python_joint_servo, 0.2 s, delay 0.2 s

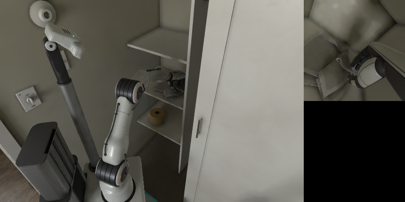R joints -60 34 82 -60 25 55, 509 675 933, 24 14 -96, 72 63 27, 30, tips 21 40 177, 30 92 178, 6 92 178, -18 93 172, -39 96 155. Torso joints 424. Camera 206 -502 1798, 7 77 -64, 99 -13 -4
arm.servo_j([-1.054, 0.588, 1.429, -1.042, 0.442, 0.963])
arm.gripper.move(0.030)
arm.move_thumb(0.021, 0.040, 0.177)
arm.move_index(0.030, 0.092, 0.178)
arm.move_middle(0.006, 0.092, 0.178)
arm.move_ring(-0.018, 0.093, 0.172)
arm.move_little(-0.039, 0.096, 0.155)
torso.move(0.424)

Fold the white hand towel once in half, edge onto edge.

arm.servo_j([-1.150, 0.813, 1.054, -1.120, 0.847, 0.970])
arm.gripper.move(0.036)
arm.move_thumb(0.021, 0.037, 0.177)
arm.move_index(0.030, 0.095, 0.178)
arm.move_middle(0.006, 0.095, 0.178)
arm.move_ring(-0.018, 0.096, 0.172)
arm.move_little(-0.039, 0.099, 0.155)
